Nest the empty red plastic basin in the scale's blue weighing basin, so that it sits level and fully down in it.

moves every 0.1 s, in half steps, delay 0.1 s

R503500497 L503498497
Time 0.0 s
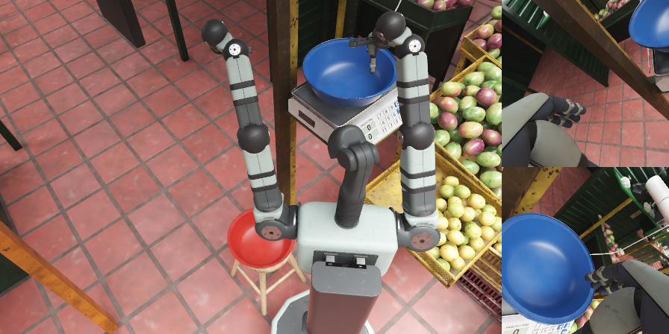C553 R577692490500600499511501599081t513490603i518589604m503590605r489590602e597703423 L475691494500600500488500401081t513510603i518411604m503411605r489410602e490698423

R506498496499500502500 L502506501499502497500t500497501i500503501m500504500r500504500
R510496495501500504500 L497520510499504491500t500493501i500507501m500507500r500507500
R517492493502498507500 L491540520497508484500t500490501i500510501m500510500r500510500
R523490493501498509500 L486560531497512478500t500489500i500511500m500511500r500511500
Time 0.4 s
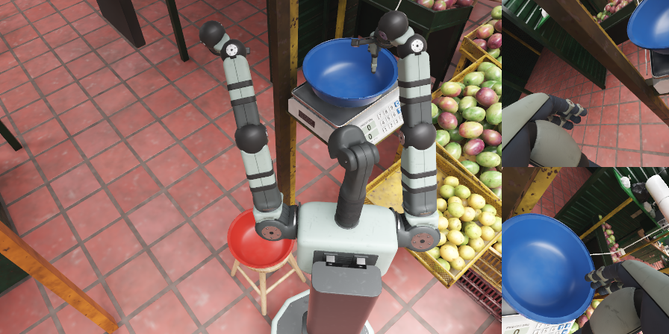C553 R579691490497600500510501599081t513490603i518589604m503590605r489590602e599702423 L474696496507600499484500401074t513504605i518418606m503417605r489416602e487698424

R528486492500498513500 L479578537496516473500t500489500i500510500m500511500r500511500
R534484492501496517500 L476590541497518470500t500489500i500511500m500512500r500511500
R539482490503496518500 L475598538502520469500t500493500i500504500m500503500r500506500
R547480486502496520500 L477600531504520470500t501479498i500511499m500506499r500505500
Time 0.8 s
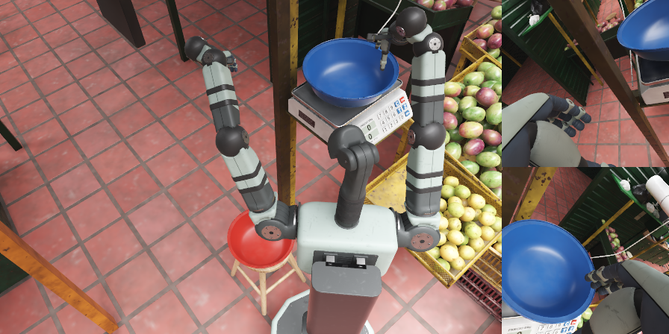C553 R584689489488599500508501600081t513490603i518589604m503590605r489590602e604702422 L470712504525597495473501404051t513493605i518429606m503429605r490428602e475702425

R550478482501496521500 L476602522505518470500t500498500i500501500m500501500r500501500
R552480483503496522500 L477602513509518473500t500494500i500504500m500503500r500502500
R551482485504496520500 L477604507512516476500t499507500i500498500
R554482484504496520500e541508503 L476604503514516477500i500499500
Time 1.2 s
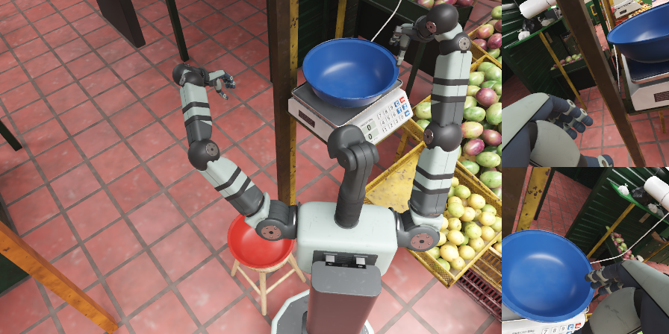C553 R593684486472596501505500600081t513490603i518589604m503590605r489590602e613701419 L465735510544589494461513409040t513485604i518433605m503431605r490431602e454715425

R554482484504496520500 L476604496516514478500
R554484484504494520500 L476606490517512480500e433602487
R555484480506494521500 L477604480520512483500e444604484
R555484478505496523500 L476604471521510486500e456608481
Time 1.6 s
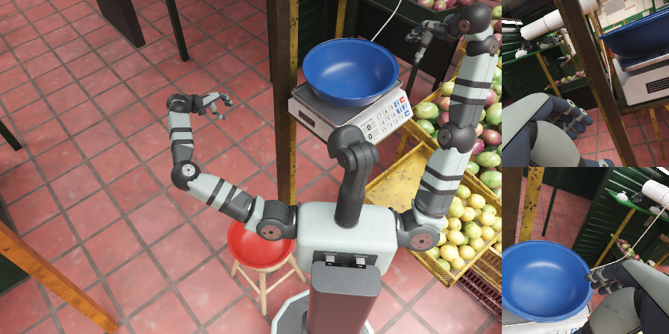C553 R604680484458591503502498600081t513490603i518589604m503590605r489590602e622702419 L459758510558582499456530416044t512489604i518432605m503432605r490431602e437736422

R556484476506496521500 L478602465523510487500e463610478
R556486476506496521500 L477600461523508488500e473606474
R554488477506498519500 L478598457522506490500
R551492479507498517500 L477598453524504491500
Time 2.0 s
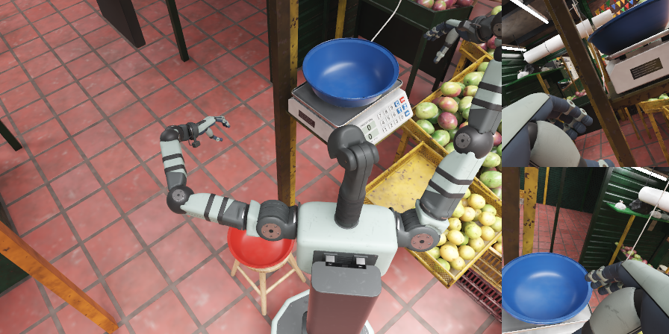C553 R617676479443582506500493600081t513490603i518589604m503590605r489590602e634704415 L453784502566574510455550426044t512489604i518432605m503432605r490431602e428765414

R544492481505496516500 L479596449526504492500e496580454
R539494483504498514500 L479596443525504493500
R530496486503498509500 L480592439525502495500
R521496488504498508500 L482588439525500495500
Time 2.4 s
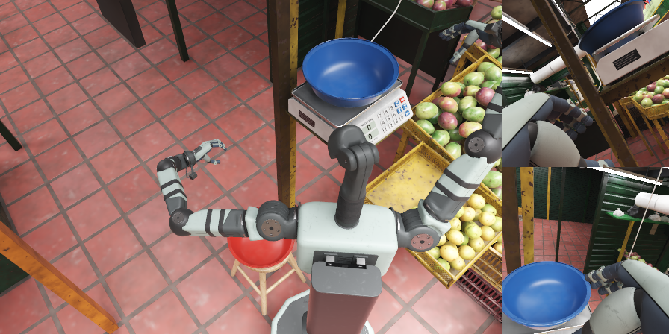C553 R624674476435576507499489599081t513490603i518589604m503590605r489590602e638706413 L449802492570568521457564437044t512489604i518432605m503432605r490431602e427778406

R513498492 L482590438524500497500
L483588436523500499500
R503500497 L484588432521498499500
L487586431521496499500
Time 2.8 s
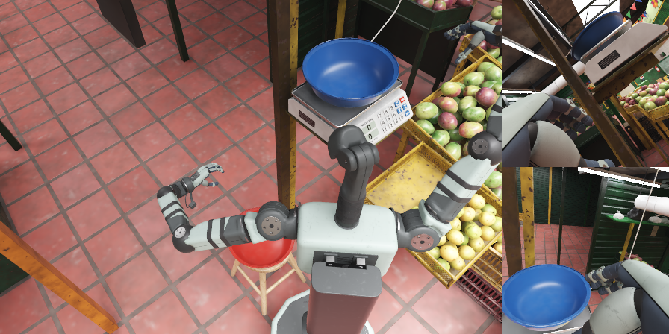C553 R626674475433574508498488599081t513490603i518589604m503590605r489590602e640706412 L444824477571561535459576451044t512489604i518432605m503432605r490431602e429789394

L487584429519496500500
L488582427518496502500
L489582425516494501500
L490582425514492502500
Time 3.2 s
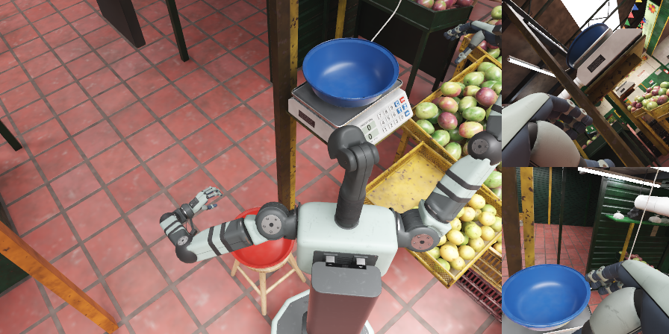C553 R626674475433574508498488599081t513490603i518589604m503590605r489590602e640706412 L441843462569556546460583460044t512489604i518432605m503432605r490431602e432794388

L492578426511492504500
L493578424509492505500
L494576427506492506500e520536483
L496570434502492507500e522536484
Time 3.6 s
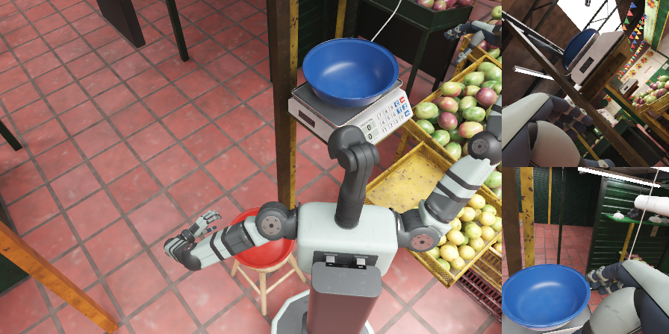C553 R626674475433574508498488599081t513490603i518589604m503590605r489590602e640707413 L439860446564554554459584464044t512489604i518432605m503432605r490431602e436801385

L499556445498494506500
L502540461496496505500
L501524477497496503500
L501508490
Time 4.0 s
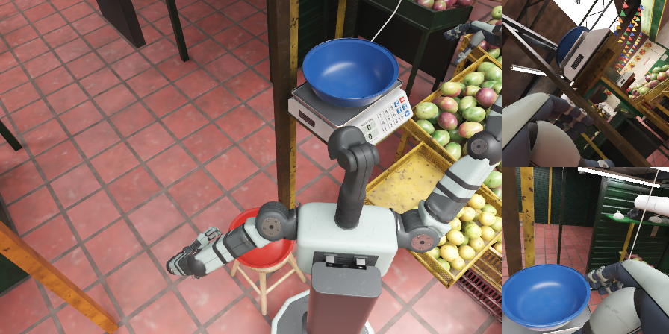C553 R626674475433574508498488599081t513490603i518589604m503590605r489590602e640707413 L438870437560557556458582461044t512489604i518432605m503432605r490431602e439806383

hold
hold
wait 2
R504498495
R504498493 L501496496
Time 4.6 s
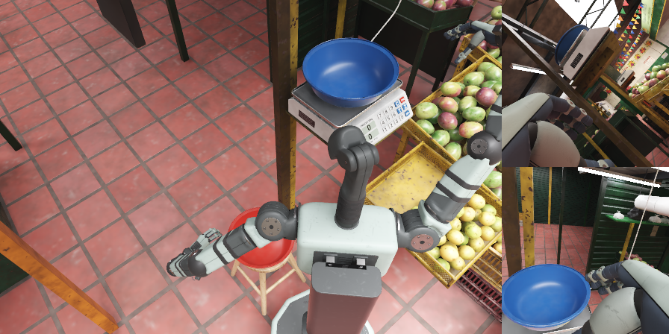C553 R626674476433574508498488599081t513490603i518589604m503590605r489590602e640707413 L439870437560558556458582461044t512489604i518432605m503432605r490431602e439806383

hold
hold
hold
hold
R502500494 L501500498
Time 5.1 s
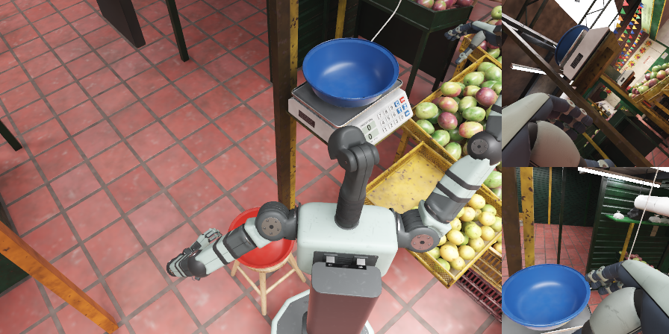C553 R626674475433574508498488599081t513490603i518589604m503590605r489590602e640707413 L439870437560558556458582461044t512489604i518432605m503432605r490431602e439805383

R502506494e503506499 L501506498e501508503
R504514495e499516502 L503514499e500516500
R503524497e497526501 L503522499e500524500
R501532496e498534499 L501530498e500532500
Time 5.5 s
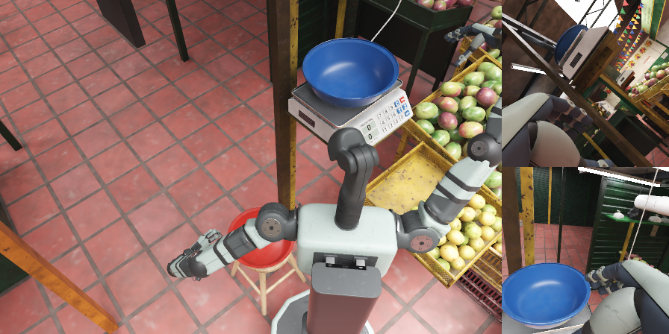C553 R626676475433574508498488599081t513490603i518589604m503590605r489590602e640708413 L439872437560557556458582461044t512489604i518432605m503432605r490431602e439807383

R501540496e501540498 L499538497e500540500
R501546496e506544494 L501546498e503548503
R501552496e513544487 L503552499e505554510
R502548494e510542489 L503548499e503550509
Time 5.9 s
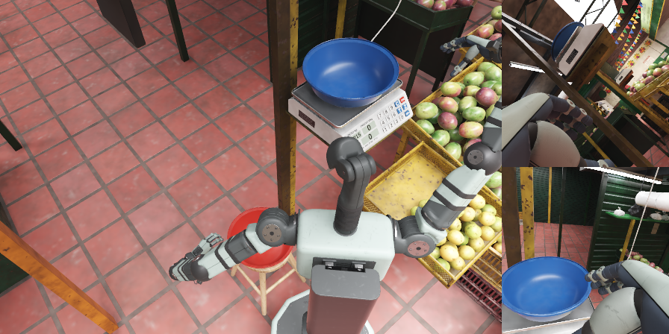C553 R626687475433574508498488599081t513490603i518589604m503590605r489590602e642719411 L439883437560557556458582461044t512489604i518432605m503432605r490431602e439819384

R504542495e503542497 L501542498e501542503
R503540497e499542502 L501538498e501540498
R501540498e500540500 L501540498e500540500
R501538496e497540501 L501538498e500540500
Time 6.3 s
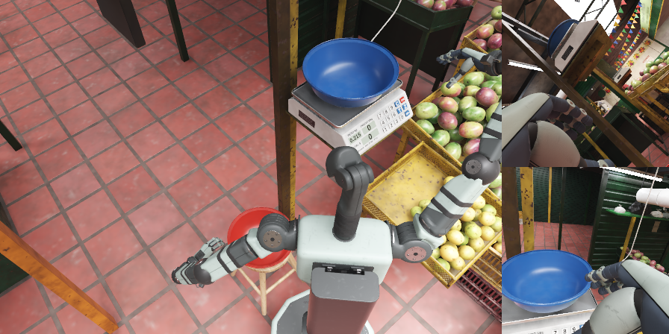C553 R626695475433574508498488599081t513490603i518589604m503590605r489590602e642726411 L439892437560558556458582461044t512489604i518432605m503432605r490431602e440826384

R501538496e500540500 L501538498e500540500
R501540496e500540500 L501538498e500540500
R501538496e499540502 L501536498e499538497
R501536496e497540503 L501536498e499538497
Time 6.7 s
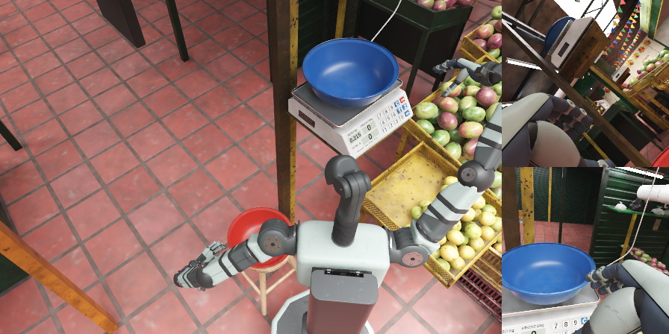C553 R626705475433574508498488599081t513490603i518589604m503590605r489590602e642737411 L439901437560558556458582461044t512489604i518432605m503432605r490431602e440837384

R501540496e500540500 L501540498e499540502
R503540497e501540498 L501540498e499540502
R503538497e499540502 L501538498e499540497
R501540496e500540500 L501538498e500540500
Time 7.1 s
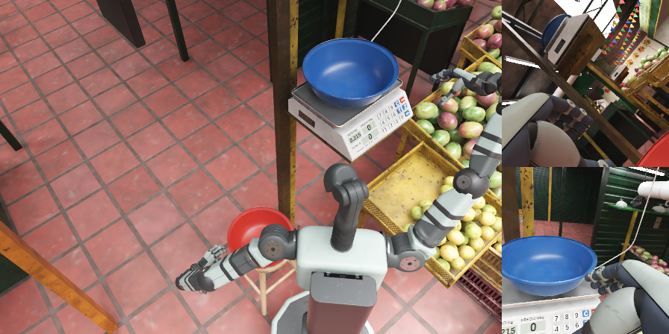C553 R626713475433574508498488599081t513490603i518589604m503590605r489590602e642743411 L439909437560558556458582461044t512489604i518432605m503432605r490431602e440844385

R501540496e500540500 L501538498e500540500
R504540495e501540498 L501540498e500542500
R501542496e501542498 L501540498e500542500
R501542496e500542500 L501540498e500542500
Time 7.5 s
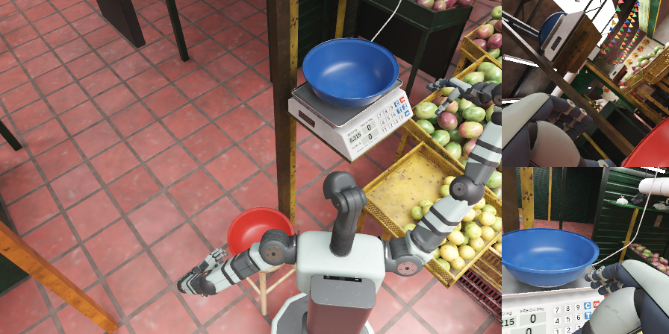C553 R626722475433574508498488599081t513490603i518589604m503590605r489590602e642752411 L439918437560558556458582461044t512489604i518432605m503432605r490431602e440852385

R501540496e499540502 L501538498e500540500
R501538496e499540502 L501538498e500540500
R503536497e497540501 L503536499e499538497
R503540497e498540499 L503540499e500542500
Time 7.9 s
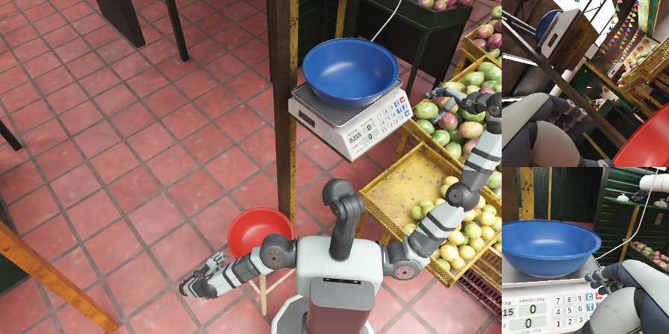C553 R626731475433574508498488599081t513490603i518589604m503590605r489590602e642761411 L439927437560558556458582461044t512489604i518432605m503432605r490431602e440861384

R501542496e500540500 L501540498e501542503
R501538496e500540500 L501538498e500540500
R501538498e497540501 L501538498e500540500
R501534496e494540504 L500534500e497536495
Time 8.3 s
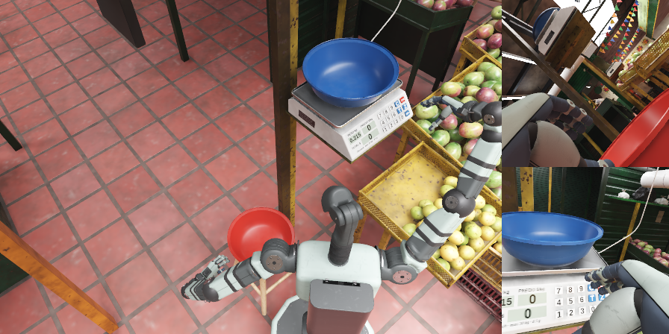C553 R626740475433574508498488599081t513490603i518589604m503590605r489590602e642770411 L439936437560558556458582461044t512489604i518432605m503432605r490431602e440870384

R501528496e485540514 L500526500e495530488
R501518496e488528511 L501518498e496520492
R501510498e497512503 L501510498e499512497
R503502497
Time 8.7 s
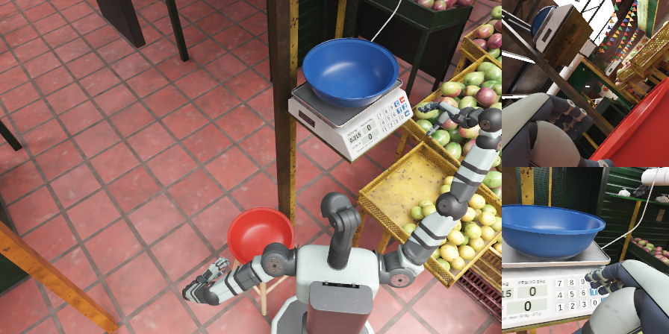C553 R626745475433574508498488599081t513490603i518589604m503590605r489590602e640778413 L438941437560558556458582461044t512489604i518432605m503432605r490431602e439877383

hold
hold
hold
L510504509t500498500i500501500m500501500r500501500
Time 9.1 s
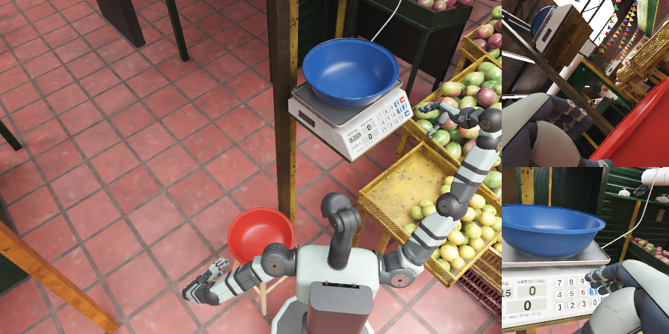C553 R626745475433574508498488599081t513490603i518589604m503590605r489590602e640778413 L439941437560558556458582461044t512489604i518432605m503432605r490431602e439877383

L518510523t500495500i500505500m500505500r500505500
L526516536
L532520544t500495500i500505500m500505500r500505500
L533520542i500502500m500501500r500503500
